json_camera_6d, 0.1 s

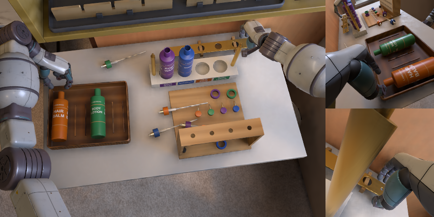R 351 -281 1336, -1 20 98, -13 -97 20, 53, tips 21 21 153, 30 95 155, 6 94 155. L -400 -89 1214, -14 59 79, -98 2 -19, 21, tips 21 -29 153, 22 -87 155, 9 -54 92. Base. Camera 1195, 0 -34 -94
{"right": {"position": [0.351, -0.281, 1.336], "rotation": [-0.992, 0.125, -0.037, -0.130, -0.972, 0.196], "gripper": 0.053, "thumb": [0.021, 0.021, 0.153], "index": [0.030, 0.095, 0.155], "middle": [0.006, 0.094, 0.155]}, "left": {"position": [-0.400, -0.089, 1.214], "rotation": [0.129, 0.806, -0.578, -0.982, 0.022, -0.189], "gripper": 0.021, "thumb": [0.021, -0.029, 0.153], "index": [0.022, -0.087, 0.155], "middle": [0.009, -0.054, 0.092]}, "base": [0.000, 0.000, 0.000]}

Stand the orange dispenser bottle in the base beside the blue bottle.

{"right": {"position": [0.348, -0.277, 1.307], "rotation": [-0.991, 0.125, -0.037, -0.130, -0.972, 0.195], "gripper": 0.054, "thumb": [0.021, 0.021, 0.153], "index": [0.030, 0.096, 0.155], "middle": [0.006, 0.094, 0.154]}, "left": {"position": [-0.400, -0.089, 1.213], "rotation": [0.129, 0.806, -0.577, -0.982, 0.022, -0.190], "gripper": 0.021, "thumb": [0.021, -0.028, 0.153], "index": [0.022, -0.086, 0.155], "middle": [0.008, -0.055, 0.092]}, "base": [0.000, 0.000, 0.000]}
